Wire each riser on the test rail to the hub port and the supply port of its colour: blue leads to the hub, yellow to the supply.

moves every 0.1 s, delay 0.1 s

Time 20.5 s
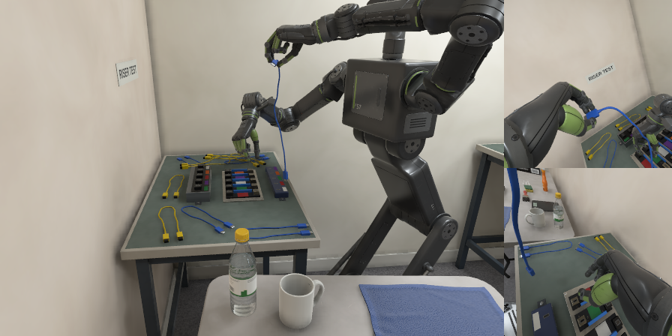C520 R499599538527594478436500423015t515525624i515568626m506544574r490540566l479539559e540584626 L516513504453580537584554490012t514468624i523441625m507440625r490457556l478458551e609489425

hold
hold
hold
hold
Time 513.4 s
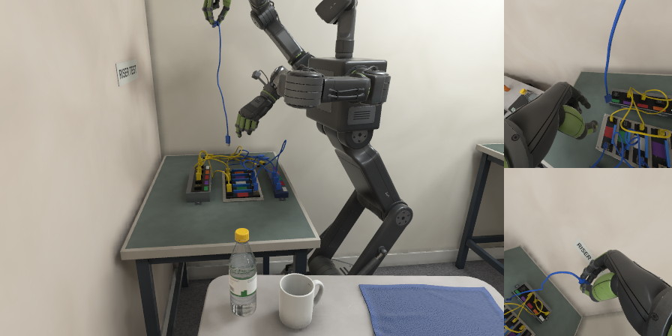C520 R467484561476597506409480463004t515537624i524556625m506555626r490543556l478542551e513475636 L491576536477595520569501572016t515475624i515431625m506457574r490459566l479461559e531527471

hold
hold
hold
L501499500
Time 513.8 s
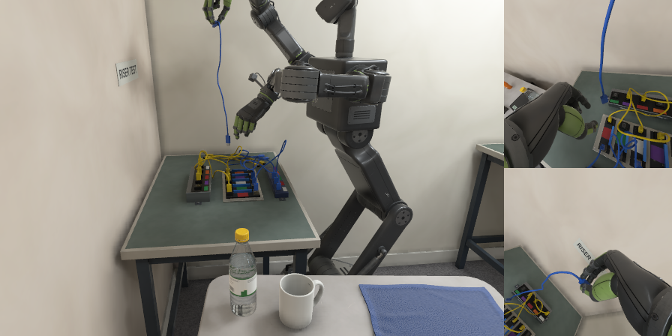C520 R468484561476597506409480463004t515537624i524556625m506555626r490543556l478542551e513475636 L490577537477595520569501573016t515475624i515431625m506457574r490459566l479461559e530526472

Rt502517494m500491496
hold
hold
hold
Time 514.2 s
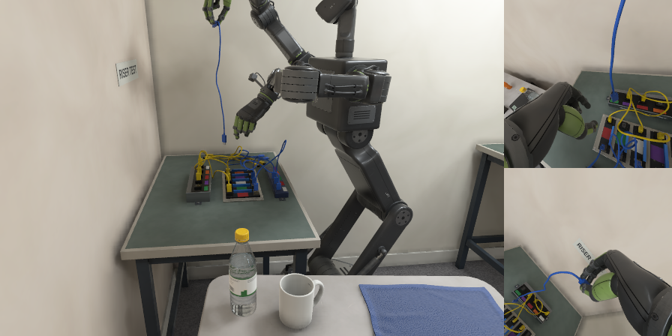C520 R467484561476597506409480463004t515537624i524556625m507555626r490543556l478542551e513475636 L490577537477595520569501573016t515475624i515431625m506457574r490459566l479461559e530526471

hold
hold
hold
hold
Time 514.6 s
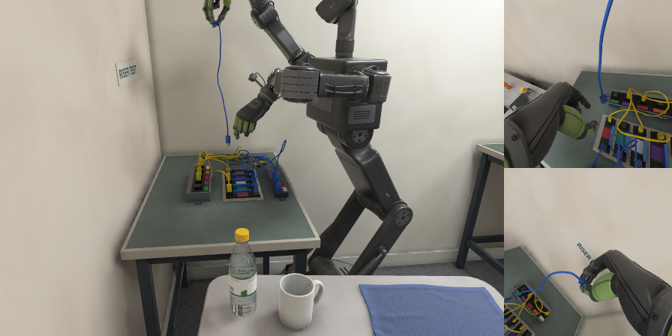C520 R467484561476597506409480463004t515537624i524556625m507555626r490543556l478542551e513475636 L490577537477595520569501573016t515475624i515431625m506457574r490459566l479461559e530526471

hold
hold
hold
hold
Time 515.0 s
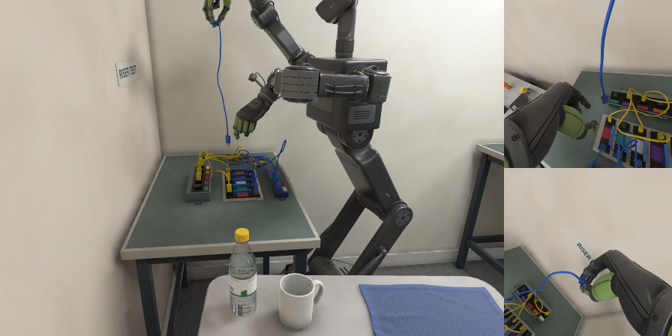C520 R467484561476597506409480463004t515537624i524556625m507555626r490543556l478542551e513475636 L490577537477595520569501573016t515475624i515431625m506457574r490459566l479461559e530526471

hold
hold
hold
hold
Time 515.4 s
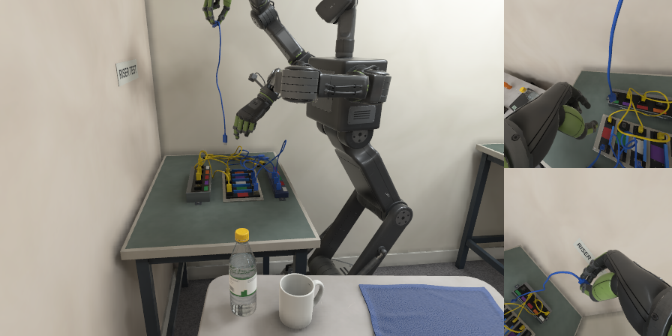C520 R467484561476597506409480463004t515537624i524556625m507555626r490543556l478542551e513475636 L490577537477595520569501573016t515475624i515431625m506457574r490459566l479461559e530526471

hold
hold
hold
hold
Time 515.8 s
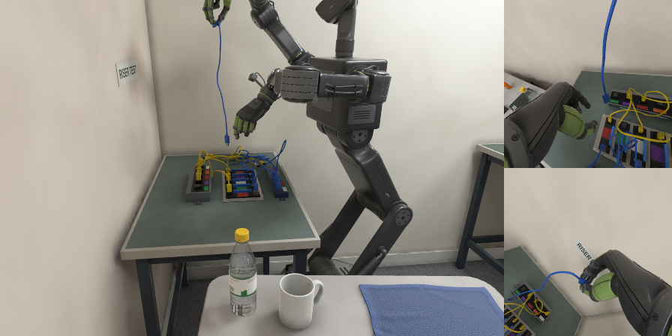C520 R467484561476597506409480463004t515537624i524556625m507555626r490543556l478542551e513475636 L490577537477595520569501573016t515475624i515431625m506457574r490459566l479461559e530526471

hold
hold
hold
hold
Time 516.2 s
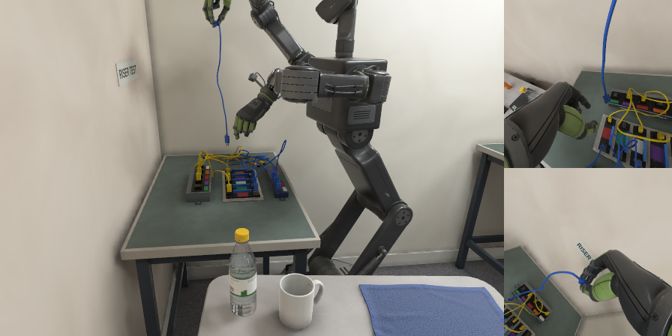C520 R467484561476597506409480463004t515537624i524556625m507555626r490543556l478542551e513475636 L490577537477595520569501573016t515475624i515431625m506457574r490459566l479461559e530526471

hold
hold
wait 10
Rt503517494i498492497m499490495
hold
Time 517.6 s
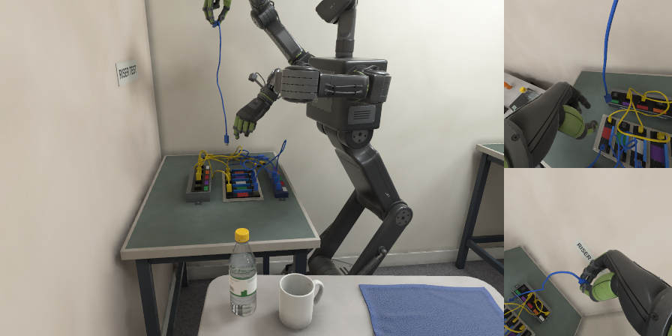C520 R467484561476597506409480463004t516537624i524556625m507555626r490543556l478542551e513475636 L490577537477595520569501573016t515475624i515431625m506457574r490459566l479461559e530526471

hold
hold
hold
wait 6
Rt501517494m499492495
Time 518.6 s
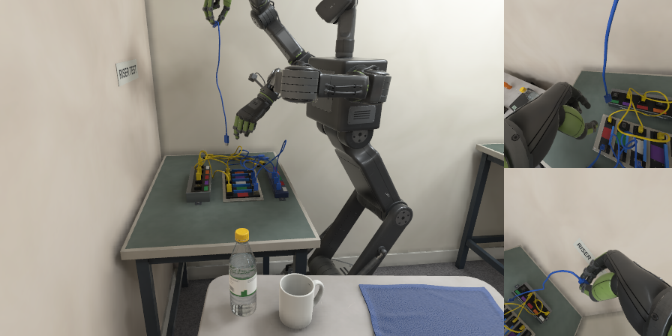C520 R467484561476597506409480463004t516536624i524556625m507555625r490543556l478542551e513475636 L490577537477595520569501573016t515475624i515431625m506457574r490459566l479461559e530526471

hold
hold
hold
hold
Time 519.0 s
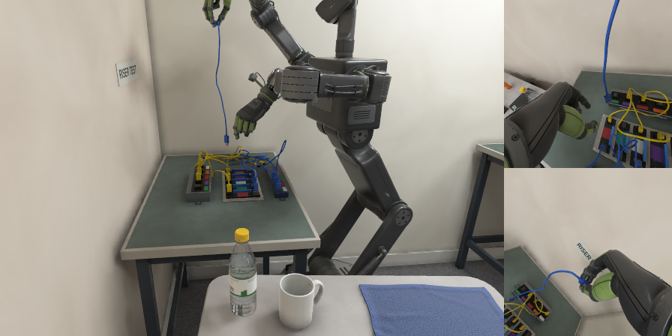C520 R467484561476597506409480463004t516536624i524556625m507555625r490543556l478542551e513475636 L490577537477595520569501573016t515475624i515431625m506457574r490459566l479461559e530526471

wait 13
Rt500517494m499492497
L499499500
L489500499500500501500
L478502498500500502500
L474503504500500502500
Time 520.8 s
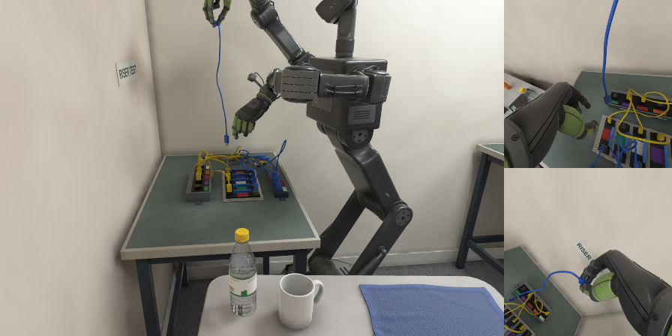C520 R468484561476597506409480463004t516537624i524556625m507555625r490543556l478542551e513475636 L487577537477595520569502573016t515475624i515431625m506457574r490459566l479461559e530527472

L476502512500500502500
L483501514500500502500
L490501511
L496500506
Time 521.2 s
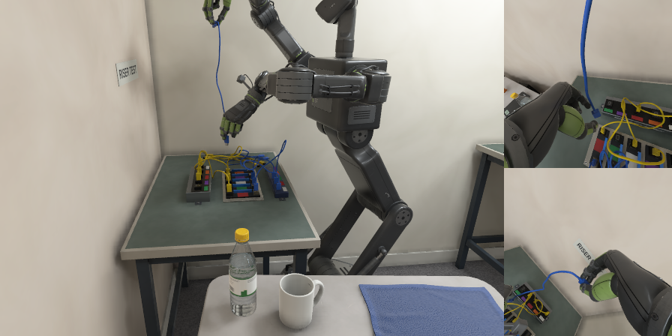C520 R467484561476597506409480463004t516537624i524556625m507555625r490543556l478542551e513475636 L477579541475595520569503573016t515475624i515431625m506457574r490459566l479461559e526528477

L500499502500500501500
hold
Lt500496500i500505500
hold
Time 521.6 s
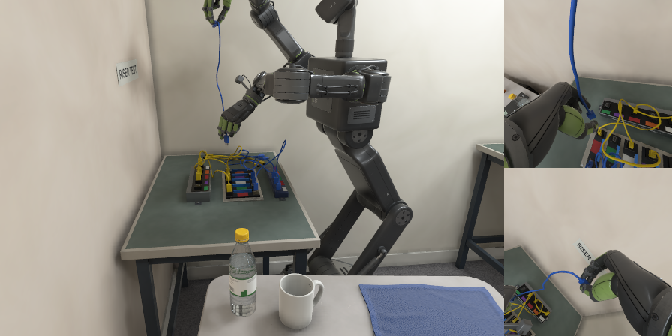C520 R468484561476597506409480463004t516537624i524556625m507555625r490543556l478542551e513475636 L476579542474594520569504573016t515475624i515431625m506457574r490459566l479461559e526528478

Lt500496500i500505500
Lt500496500i501505500
Li501505500
L501499500t500496500i501505500
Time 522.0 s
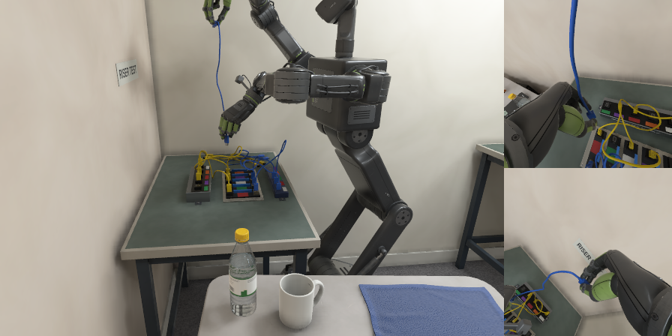C520 R467484561476597506409480463004t516537624i524556625m507555625r490543556l478542551e513475636 L476579542474594520569504573007t515470624i516438626m506457574r490459566l479461559e526528478

Lt500496500i500505500
Lt500496500i500505500
Lt499496500i500505500
Lt499500500
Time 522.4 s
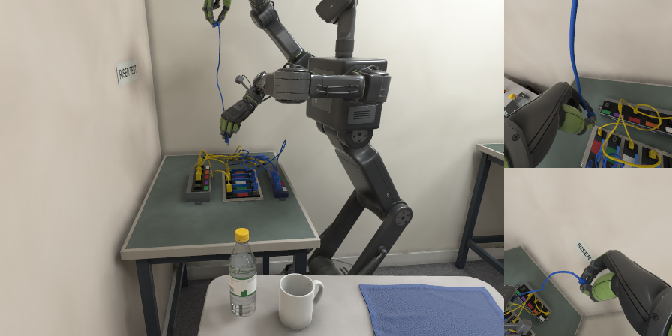C520 R467484561476597506409480463004t516537624i524556625m507555625r490543556l478542551e513475636 L476579541474594520568504573000t515466624i516444626m506457574r490459566l479461559e526528478

Lt501496499i501505498m500500499r500500499
Lt502491497i502509496m500500497r500500497l500499498
Lt502487496i502510496l501500497
Lt501488496m500500497r500500497l501499497
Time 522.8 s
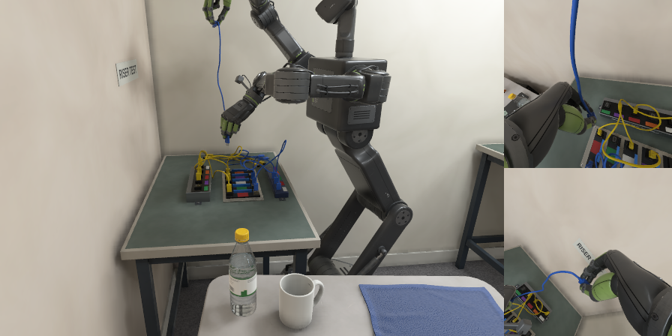C520 R467484561476597506409480463004t516537624i524556625m507555625r490543556l478542551e513475636 L476579542474594520568504573000t515465624i517446625m506457572r490459564l479461558e526528478

Li501511496m500500497r500500497l501499498
Ri499493497m498491495 Lm500500497l500500498
Lm500500497r500500497l500500498
R501500500500500499500
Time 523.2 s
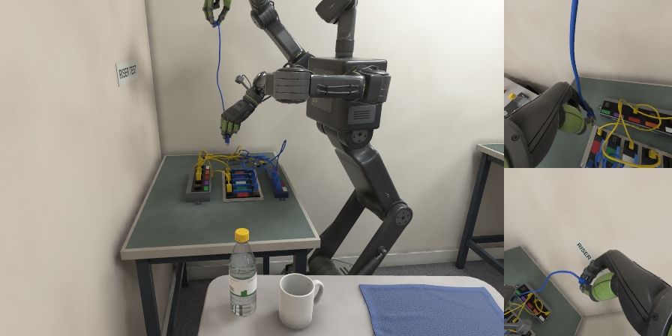C520 R467484561476597506409480463004t515537624i524556625m506555625r490543556l478542551e513475636 L476579542474594520569504573000t515464624i516445625m506457569r490459561l479460555e526528478

R502511504502499494500m500492497 L503496493505496500500m500500497r500500497l500499498
R503524508504497488500 L506492485511491501500
R504536511505495482500 L510488479517486502500m500500497r499499498l500499498
R504544513505494478500 L513485476521483501500
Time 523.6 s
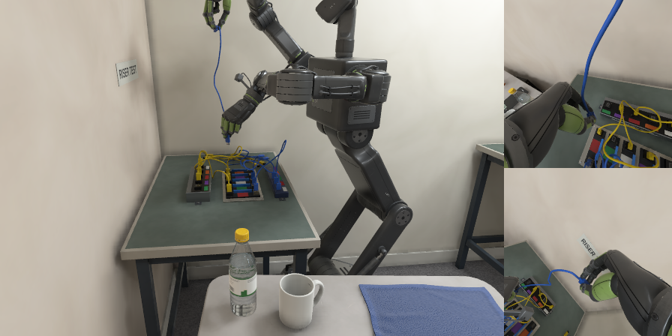C520 R468491564488599509409493460004t515537624i524556625m506555626r490543556l478542551e509479638 L478577538471592527562496579000t515464624i516445625m506456566r490459558l479459553e530529471

R505548515505493476500e482524510 L518484477523481500500
R505549516504492476500e482525510 L522483481523480500500t502489497m500499498r500499499l500499499
R505548516503492477500e482528511 L527484488523479499500
R504549517502492476500e481531510 L530486496523478498500
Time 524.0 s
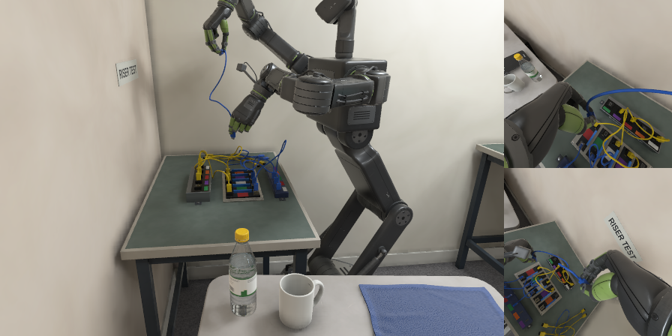C520 R471513570521596516417527451004t515537624i524556625m506555626r490543556l478542551e501490643 L485570529459579546538468587000t515464624i516445625m506456563r490458557l478458551e541533459

R504550517501492476500 L530490505522478497500
R504550516500493477500 L529493512521477496500
R504551516499493477500 L528498518521477494500
R504550517497493477500 L526501522520477494500
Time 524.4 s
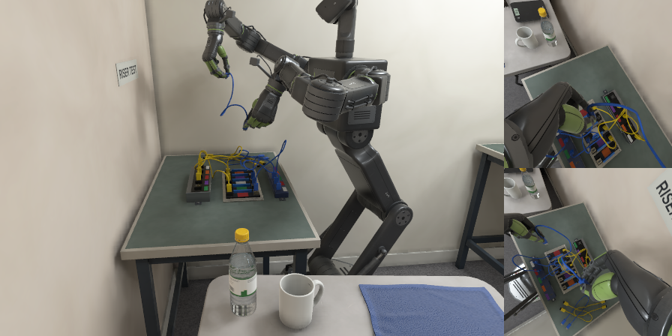C520 R474534577551583521437553443004t515537624i524556625m506555626r490543556l478542551e494506648 L497565532445564554507439579000t515464624i516445625m506455563r490458556l478458551e542535458

R505550517496494478500e491535510 L523503524519476493500e484500514
R505551516496495478500 L521505525519476493500e484493515
R505551516495496479500 L520507525518475492500e483498518
R505551516493496479500 L519508525518475491500
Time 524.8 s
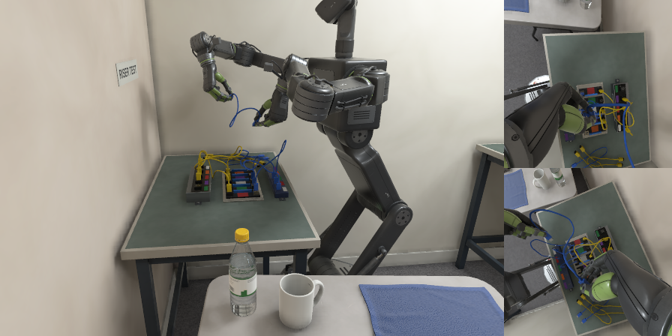C520 R476556584575563523464567435004t515537624i524556625m506555626r490543556l478542551e491522652 L506567542432555549476421556000t515464624i516445625m506455563r490458556l478458551e535535465

R505551516492497480500 L517509526517475490500
R505551516492498480500 L515510526517475489500
R506547514493499482500 L513511526516474489500
R506541512493499485500e500528497 L512512525515474488500
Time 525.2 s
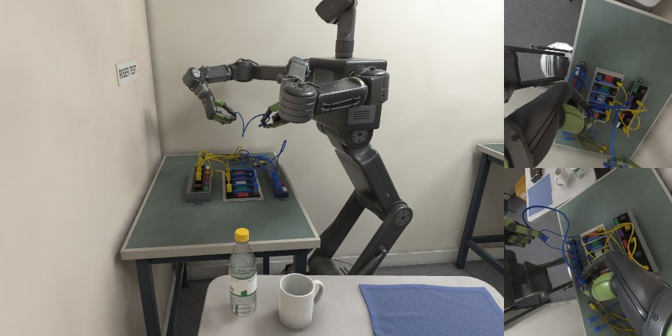C520 R479578591590540520487567426004t515537624i524556625m506555626r490543556l478542551e491539654 L512572553425555535448417520000t515464624i516445625m506455563r490458556l478458551e527541476

R505531509494500489500m499491495e501520497 L511513524514475487500
R504521506496501493500e501518497 L510513524513475487500
R502510503498500497500 L509513524513474487500
R502504501500500499500 L507515523512474486500
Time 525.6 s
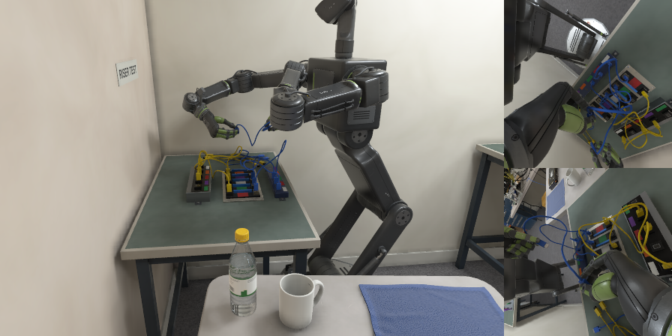C520 R481590595595527517497562422004t515537624i524556625m505555625r490543556l478542551e491546654 L516578563426564518433428482000t515464624i516445625m506455563r490458556l478458551e523549486

R502499499 L506515522511475484500
L505515522510475484500
R501498499 L504515521510475483500
L502516521509475483500
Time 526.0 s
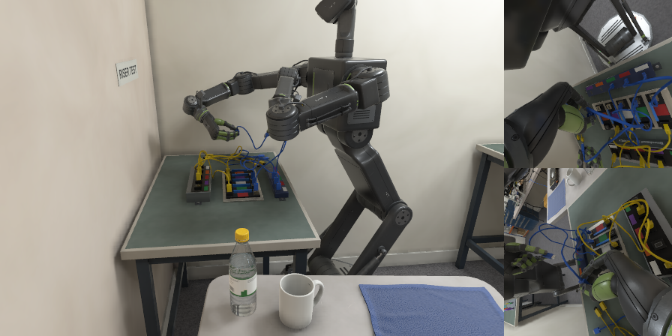C520 R481590595595527518497562422004t515537624i524556625m505555625r490543556l478542551e491547654 L518585573439579503433450446000t515464624i516445625m506455563r490458556l478458551e523559493

L501517520508475482500
L501517519508476482500
L500517518507476481500
L499518518506477481500
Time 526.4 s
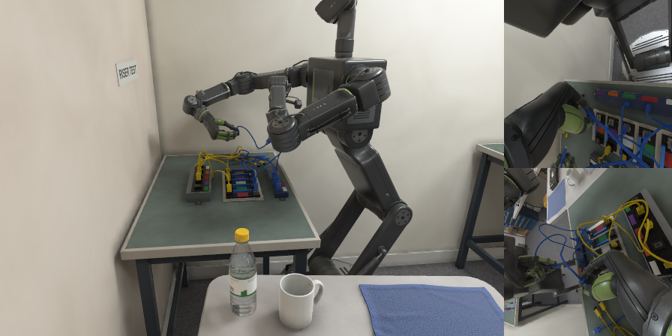C520 R481590595595527518497562422004t515537624i524556625m505555625r490543556l478542551e491546654 L519594581463593494448474419000t515464624i516445625m506455563r490458556l478458551e525569498

L498519517505477480500
L497520517505477479500
L497520516504478479500
L496520515504478479500
